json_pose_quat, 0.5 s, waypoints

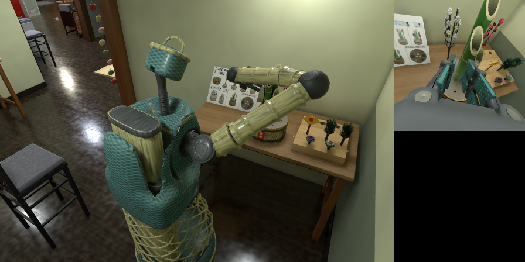R 691 -152 314, 79 -26 -56, -31 -95 0, 24. Base. Camera -629 -738 1020, 62 51 -59, 61 -79 -3
{"arm": {"position": [0.691, -0.152, 0.314], "rotation": [0.074, 0.871, -0.138, 0.465], "gripper": 0.024}, "base": [0.000, 0.000, 0.000]}

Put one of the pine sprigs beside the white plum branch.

{"arm": {"position": [0.696, -0.307, 0.340], "rotation": [0.099, 0.850, -0.170, 0.489], "gripper": 0.074}, "base": [0.000, 0.000, 0.001]}
